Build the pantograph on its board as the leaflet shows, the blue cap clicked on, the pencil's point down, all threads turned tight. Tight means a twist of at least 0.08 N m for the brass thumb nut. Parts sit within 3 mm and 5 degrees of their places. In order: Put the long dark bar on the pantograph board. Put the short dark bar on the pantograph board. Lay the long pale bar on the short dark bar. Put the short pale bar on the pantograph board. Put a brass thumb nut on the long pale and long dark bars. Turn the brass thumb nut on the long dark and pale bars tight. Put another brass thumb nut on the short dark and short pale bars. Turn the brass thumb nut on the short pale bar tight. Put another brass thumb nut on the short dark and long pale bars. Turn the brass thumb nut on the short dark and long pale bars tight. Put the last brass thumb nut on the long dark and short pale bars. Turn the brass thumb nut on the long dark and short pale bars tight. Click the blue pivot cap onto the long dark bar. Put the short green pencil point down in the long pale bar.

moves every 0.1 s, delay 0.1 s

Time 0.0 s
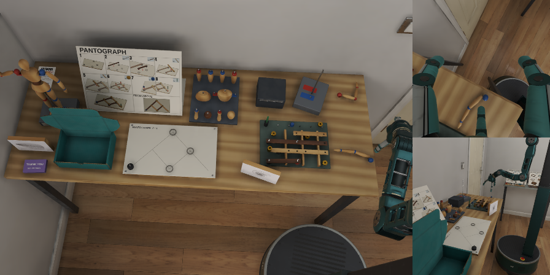C566 R691854404534592518492522403148t500416653i573542653m427542653e648809314

hold
R501498500500498499500t500506500i495497500m505497500
R502495499499496498500t500512500i490494500m510494500
R503493498498492496500t500511500i490494500m510494500
R505492497497488493500t500509500i491495500m509495500
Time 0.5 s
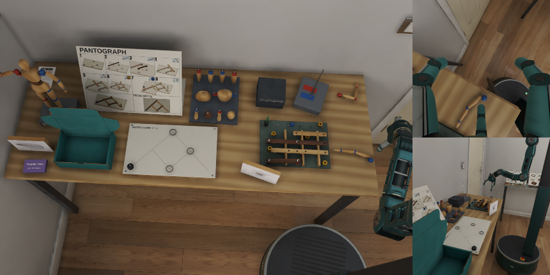C566 R691853404536592519496521402134t500425653i565538653m435538653e648809313

R508490495496484491500t500506500i491495500m509495500
R511488493496481489500t500505500i491495500m509495500
R514486490495477486500t500505500i491495500m509495500
R517484489495475485500t500507500i491495500m509495500
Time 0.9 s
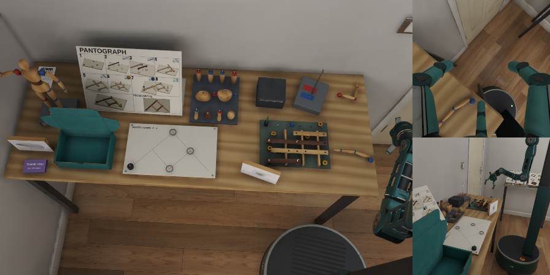C566 R695849401543587523523515404112t500433653i555532653m445532653e648809311

R520483488495473483500t500508500i491495500m509495500
R521483487495471482500t500508500i490494500m510494500
R520484487496470482500t500508500i490494500m510494500
R519484488497471483500t500508500i490494500m510494500
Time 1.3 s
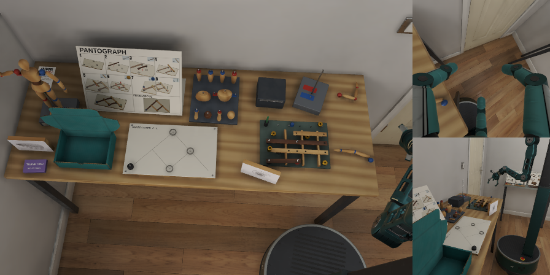C566 R703841397551578537560499420089t500442653i544525653m456525653e646809309

R517486490497474484500t500508500i490494500m510494500
R515487492498477486500t500508500i489494500m511494500
R512490493498481488500t500511500i489494500m511494500
R509492494499485491500t500512500i489493500m511493500
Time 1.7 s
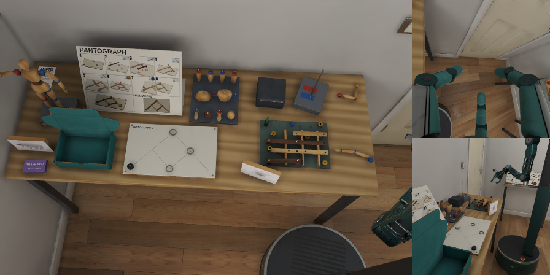C566 R710835393550568553582482446064t500452653i532518653m468518653e647809310

R506494496499489493500t500513500i495497500m505497500
R504494498499492495500t500513499i495497499m505497499
R502496499499495497500t500510499i498499499m502499499
Rt500509497i486492494m514492494
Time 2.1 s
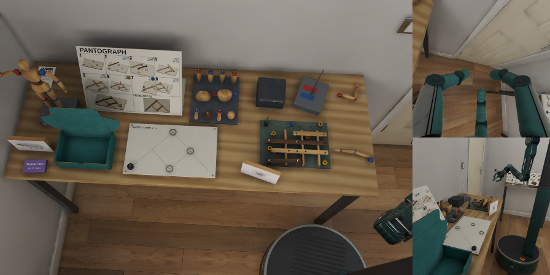C566 R712833392547564560587474459041t500468653i524514653m476514653e649809311

Rt500502500i499499500m501499500
Rt500502499i497498499m503498499
Rt500513495i487492493m513492493
Rt500500501i502501501m498501501 B497500505
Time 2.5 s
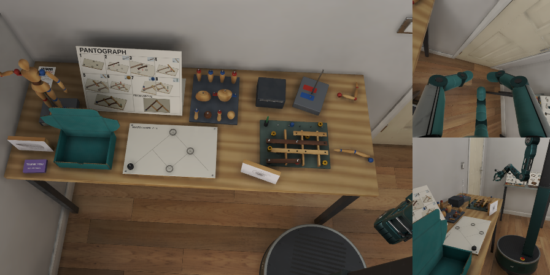C566 R712833392547564560588473460029t500474651i518511651m482511651e649809311

Rt500506499i493496497m507496497 B488500516
Rt500494504i511506505m489506505 B477499533
R498498498t500497502 B465498549
B457498561
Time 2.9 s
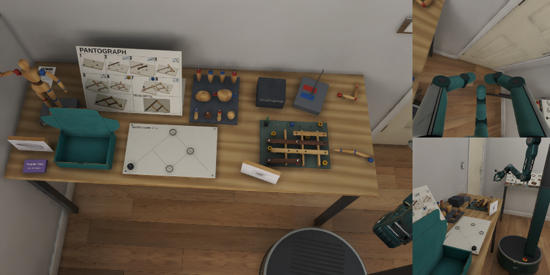C566 R704833391543565563590473466023t500477651i516509650m484509650e648809307

R498498496 B450497569
B447496575
R500500500 B448496574
B451497568
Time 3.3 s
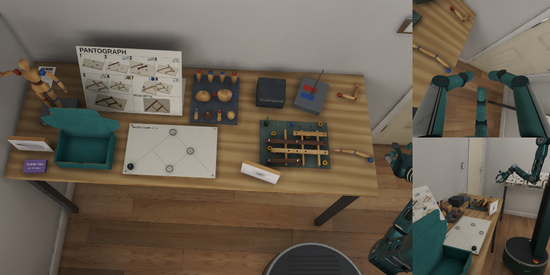C566 R679832380530564571595473484033t500475653i522512652m478512652e641809289

B457498559
R501501501 B465498548
R501501501 B477499533
B489499516
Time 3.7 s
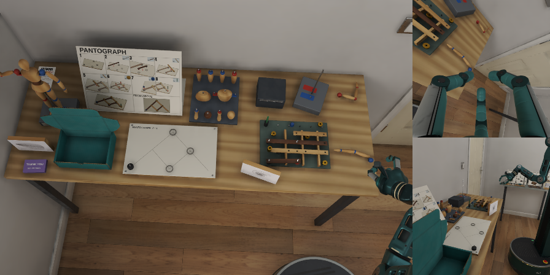C566 R662832368518564575596473500033t500475653i522512652m478512652e639809271

R501502504 B497500508
R501502505 B500500514
B501500528
B501500541
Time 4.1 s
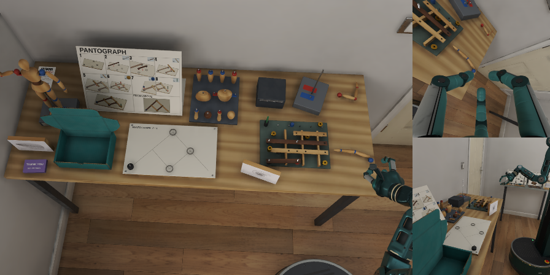C566 R658833368515564575596473503033t500475653i522512652m478513652e639809268

B500500553
R498499498 B500500562
B500500570
B500500575
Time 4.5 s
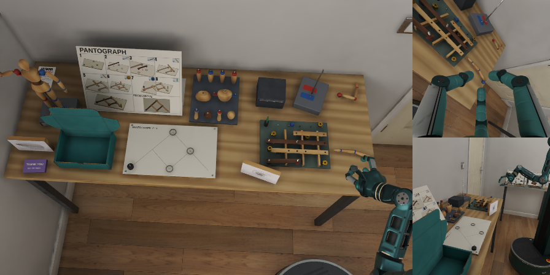C566 R639832369504564577595473518033t500475653i522512652m478513652e635809267

B500500580
R500500500 B500500582
B500500582
B500500579
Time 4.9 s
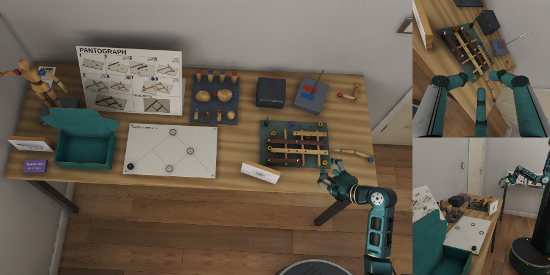C566 R611833365486564575588473539033t500475653i522512652m478513652e631809265

B500500574
B500500568
B500500559
B500500549
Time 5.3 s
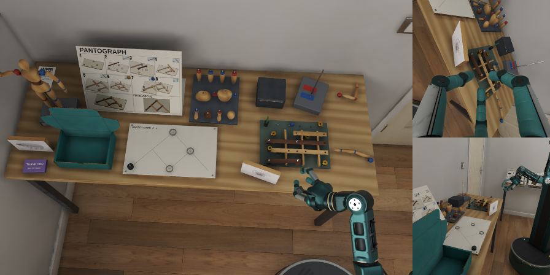C566 R587833356471564571578473556033t500475653i522512652m478513652e627809263

B500500537
R501500500 B500500524
B500500512
R501500501 B505500501
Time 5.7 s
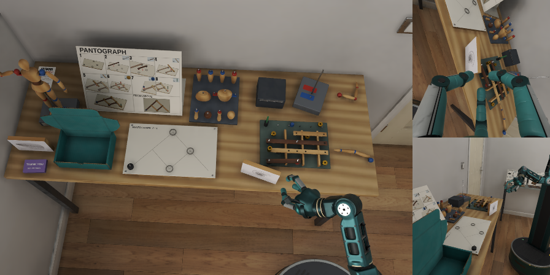C566 R577833350464564568572473564033t500475653i522512652m478513652e625809261

R501500501 B516499492
B529499486
B541499482
B552499479
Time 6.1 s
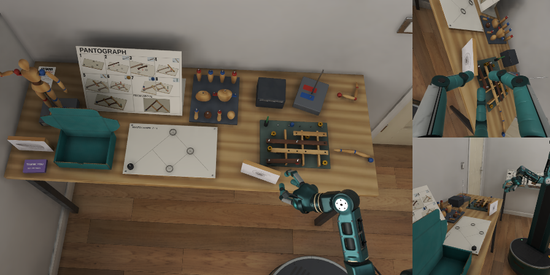C566 R575832356466564569574473562033t500475653i522512652m478513652e621809265

R497502503 B560498474
B566498471
B568498470
B567498471
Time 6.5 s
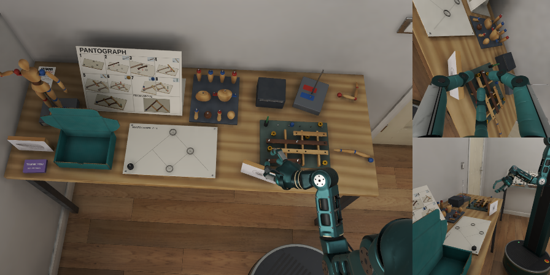C566 R563833378471564571579473556033t500475653i522512652m478513652e604809281

B562498472
B556498475
B548499479
B536499485
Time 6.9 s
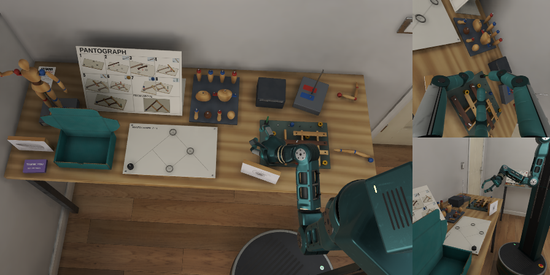C566 R555833400477565573583473549033t500475653i522512652m478513652e587809301

B523500490
B511500496
hold
hold
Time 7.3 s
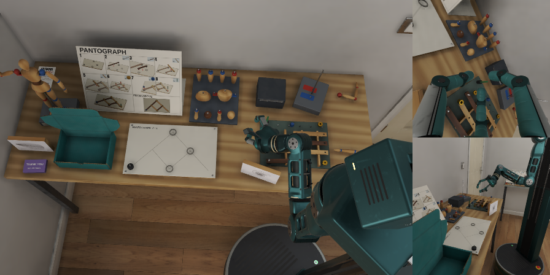C566 R551833408479565573584473548033t500475653i522513652m478513652e580809310

hold
hold
hold
hold
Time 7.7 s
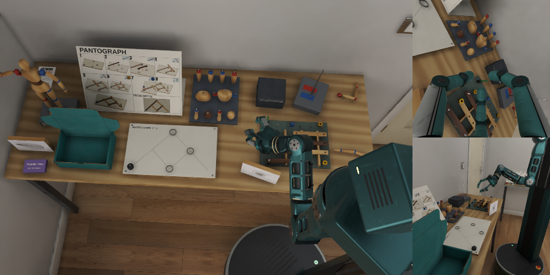C566 R552833407479564574584473548033t500475653i522512652m478513652e580809309

hold
hold
hold
B506500497
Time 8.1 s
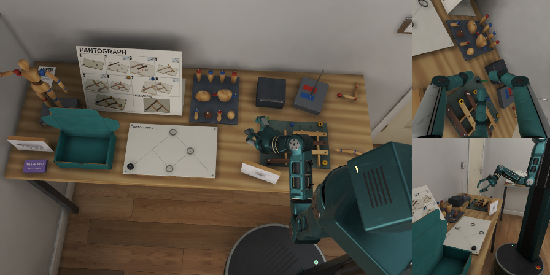C566 R552833407479564574584473547033t500475653i522513652m478513652e580809309

B518500493
B531500487
B543499483
B552499478
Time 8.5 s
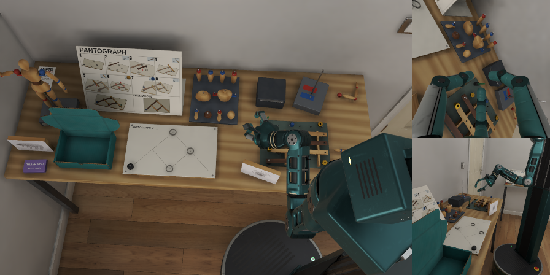C566 R551832414481564574585473545033t500475653i522512652m478513652e577809315

B561499476
B566499473
B568498470
B568498470
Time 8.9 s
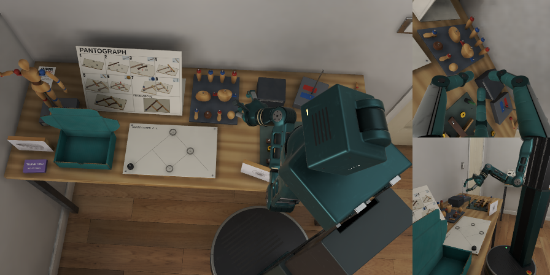C566 R544833437486564575588473539033t500475653i522513652m478513652e564809334

R501500501 B565498472
R501500500 B559499475
B551499478
B541499483
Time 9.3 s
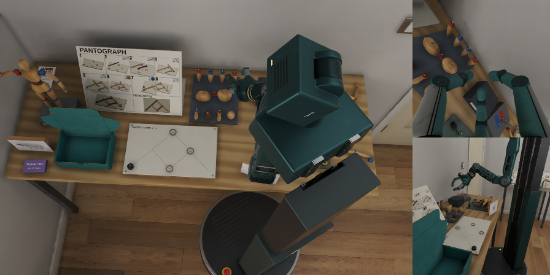C566 R539833462493565576591473532033t500475653i522513652m478513652e551809358

R501498497 B529500487
B516500494
hold
hold
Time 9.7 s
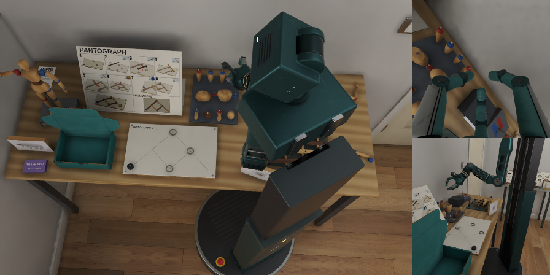C566 R537833471495565576592473529033t500475653i522513652m478513652e545809369

hold
hold
hold
hold
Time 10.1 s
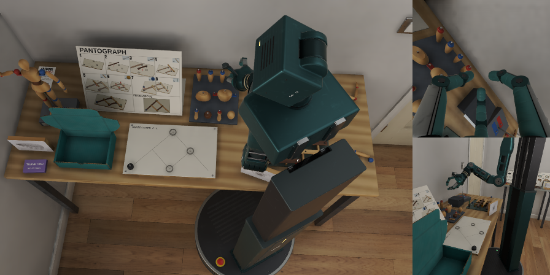C566 R538832470495564576592473529033t500475653i522513652m478513652e545809369

hold
hold
hold
R500493500
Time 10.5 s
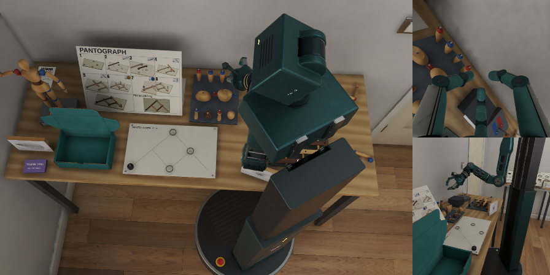C566 R538833471495564576592473529033t500475653i522513652m478513652e545809369

R500488500500499499500
R504495496501496493500
R508508491501492486500
R512514486501487479500
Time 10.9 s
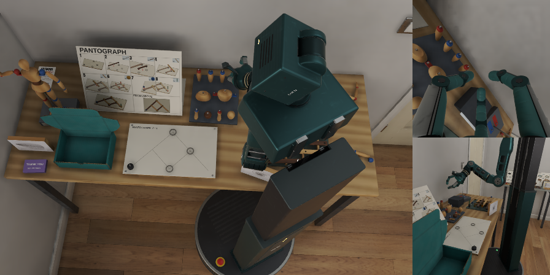C566 R539831470496564577589467532033t500475653i522513652m478513652e545809370

R514513483501484474500
R517512481500482471500
R519513480499480469500
R522513480497479468500
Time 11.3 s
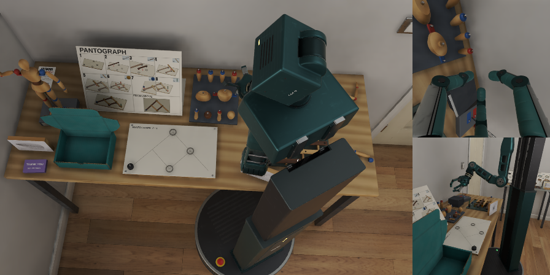C566 R546836462501563577562438549033t500475653i522513652m478513652e544809365

R523512479496479468500
R524511478494478469500
R526512477493476470500
R527512477491475472500
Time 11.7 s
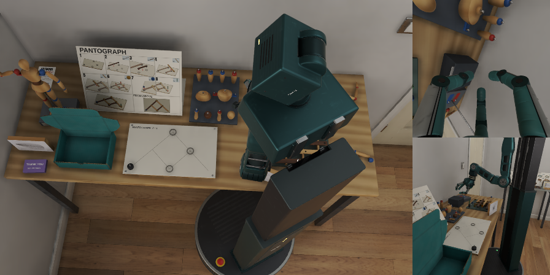C566 R555841454505566575512425565034t500475653i522513652m478513652e544809360

R528512476490474474500
R529512475489473476500
R530513475488472478500
R529514474487471480500
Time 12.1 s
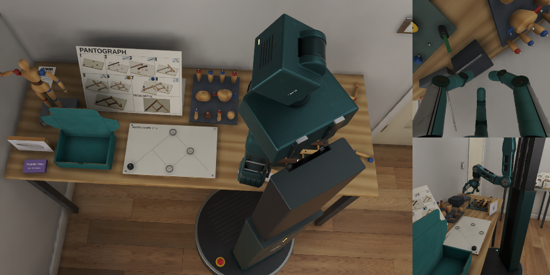C566 R567846443502574567460440569034t500475653i522513652m478513652e542808356

R529513475486470481500
R527513475486469482500
R526513476486468484500
R524513476486467485500
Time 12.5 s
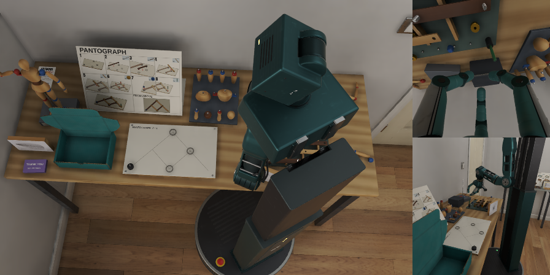C566 R578852432497586551421467551034t500475653i522513652m478513652e539808353

R523513478486467486500
R522514478485467487500
R520513479485467488500
R518513481486468490500
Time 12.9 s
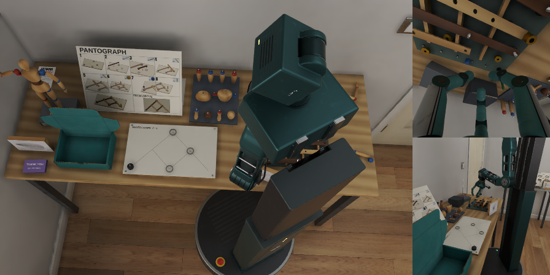C566 R588858423494595530401490513034t500475653i522513652m478513652e536808354

R516513483486470491500
R513513486488474493500
R511512488489477494500
R509511490491481495500
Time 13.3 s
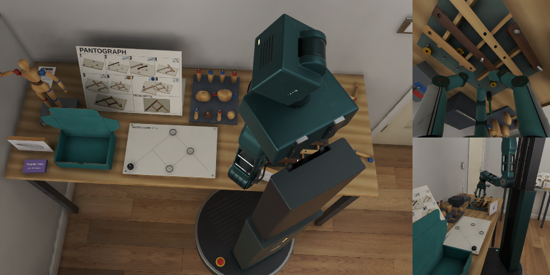C566 R594863416496599510404499473034t500475653i522513652m478513652e535808355

R507511492493485496500
R503512496495491498500
R501512498
R500508499
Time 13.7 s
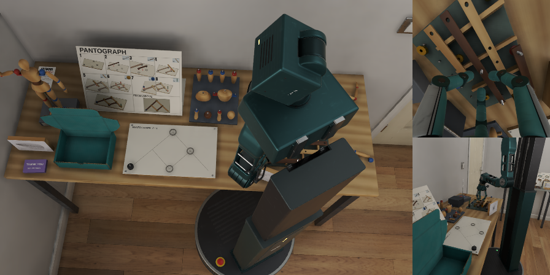C566 R596868413500600500410500456034t500475653i522513652m478513652e536808356

hold
hold
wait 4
R499501501500499500500
R498502502
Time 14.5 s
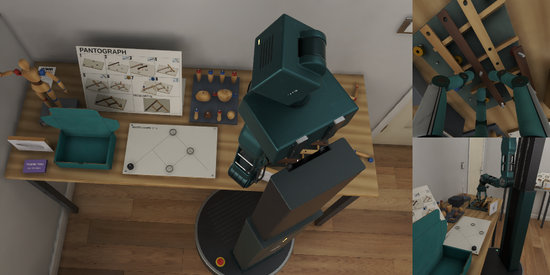C566 R596870412500600500410500456034t500475653i522513652m478513652e536808356

R498503503500499500500
R498505502
R499508502
R499511501
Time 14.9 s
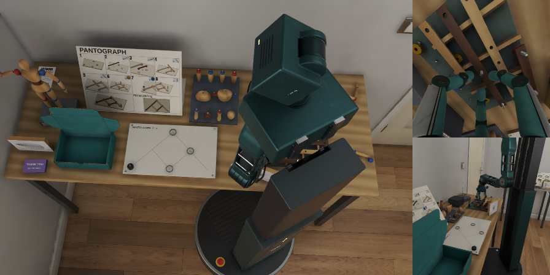C566 R596871413500600500411500455034t500475653i522513652m478513652e536808356

R500510500
R500508499
hold
hold
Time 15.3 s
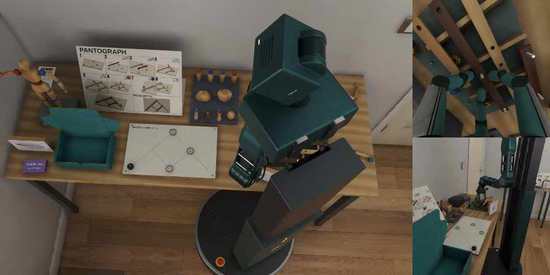C566 R595875413500600500411500455034t500475653i522513652m478513652e536808356

hold
R500501501t500506500i496498500m504498500
R500502501
R500503500t500506500i496498500m504498500
R500502500t500506500i499500500m504498500
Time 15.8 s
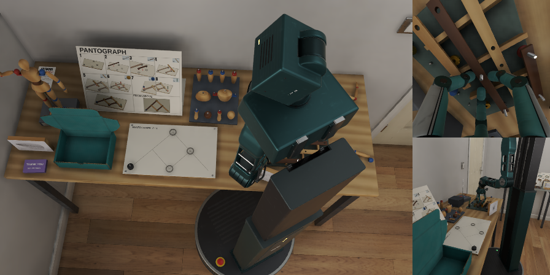C566 R595875414500600500411500455028t500479653i520511653m481511652e536808357

R500502500t500506500m504498500
R500502500t500500499m504497500
Rm505497500
Rm505497500
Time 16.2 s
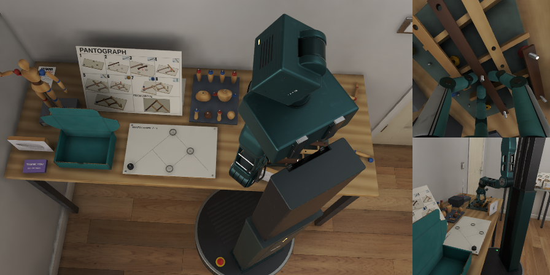C566 R595876414500600500411500455022t500483653i520512653m484509653e536808357

Rt500499500m505497499
Rm506496499
Rm507496499
Rt500502499i495497498m505497497
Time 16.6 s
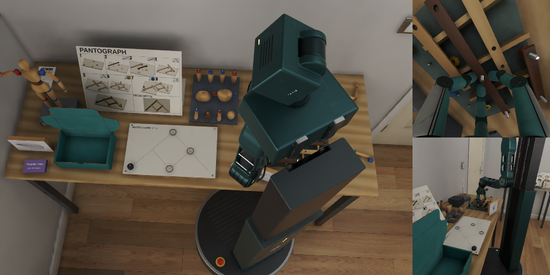C566 R595876414500600500411500455022t500481652i521512653m487508653e536808357

Rt500505498i491495496m508495495
hold
hold
hold
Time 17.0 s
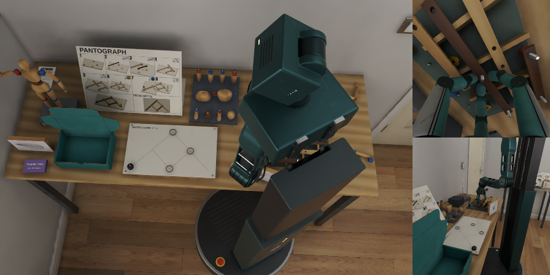C566 R595876414500600500411500455018t500484651i521512653m490506652e536808357

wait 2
R500493500
R499485500
R494477502501503502500t500501500i492496497m505497497
R486473504501508504500t500500499i493496498m504498498
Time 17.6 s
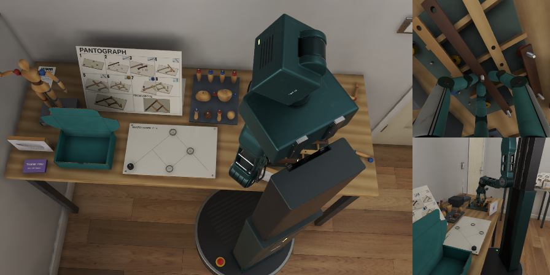C566 R595874414500600500411500455017t500484651i521512653m490506652e536808356

R473472508502515507500t500500499
R461474513503520511500t500501500i492496497m505497497
R452475517505524514500
R446476520506525516500t500502500i491495496m506496497
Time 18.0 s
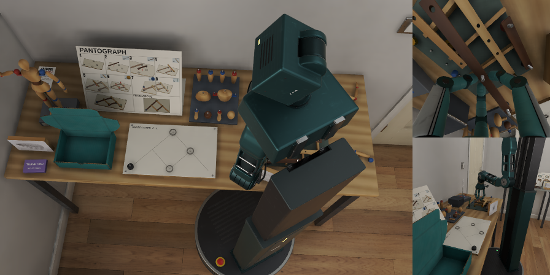C566 R585863417491600504404493472018t500484651i521512653m490506652e537808354

R442478522507525517500
R442480522508524517500
R441482521508523517500
R439485520507522518500
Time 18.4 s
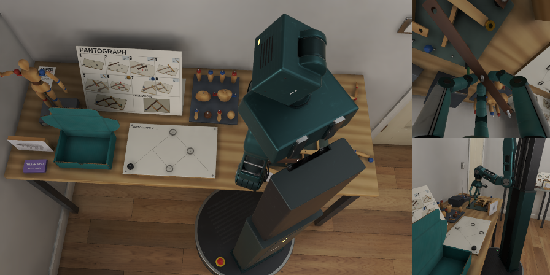C566 R562853425475595520404473505017t500485651i521512653m490506652e540808353

R438488517507522519500
R437490514506522519500
R438493509504522519500
R439496506502521519500
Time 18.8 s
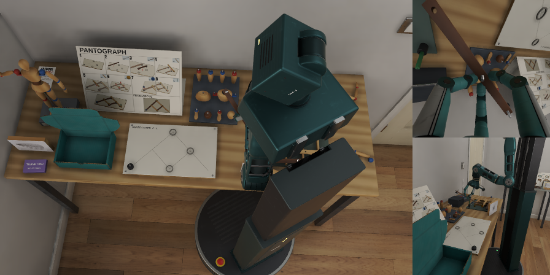C566 R536848432463584539418450529017t500485651i521512653m490506652e545808351

R441500501499520518500
R441502497497520517500
R442505492494520515500
R442507488492520514500
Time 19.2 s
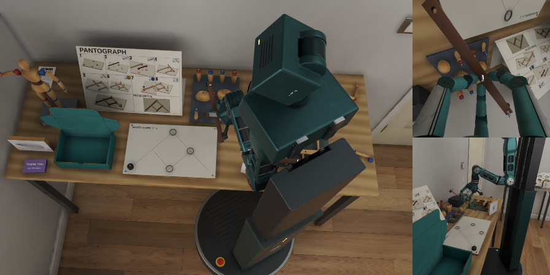C566 R512847433458575551444434550017t500485651i521512653m490506652e549808353

R442510484488520511500
R442513481485520509500
R441516477481522505500
R441519474478523502500
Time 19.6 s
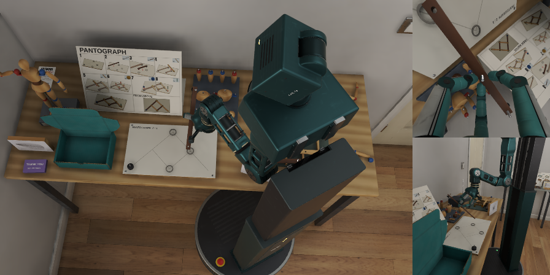C566 R489851427463577552472437572017t500485651i521512653m490506652e548809361

R443520473475523498500
R447520474473523495500
R453519477474523494500
R460518480476521493500
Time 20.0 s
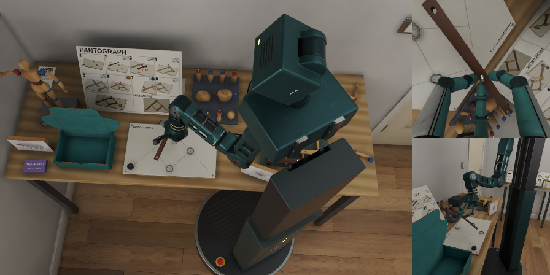C566 R467859416481592535498464593017t500485651i521512653m490506652e532808375

R467516483478519494500
R473514486481517495500
R480514490486514496500
R485514494490510497500
